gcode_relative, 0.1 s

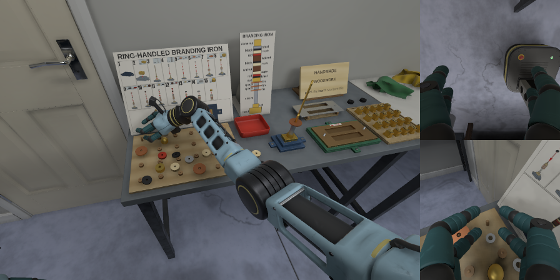R 674 103 848, 36 77 -53, 91 -41 1, 26, tips 19 -21 131, 19 21 131, -19 21 131, -19 -21 131. L 251 370 788, 0 0 -100, 0 -100 0, 112, tips 19 66 131, 19 -66 131, -19 -66 131, -19 66 131. Base. Head -12 45. Camera 132 -15 1302, 69 -15 -71, -21 -98 0

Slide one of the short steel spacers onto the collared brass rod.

T1 G91 G1 X0.1 Y0.2 Z-5.0 A0.0 B0.0 C0.0 S25.6
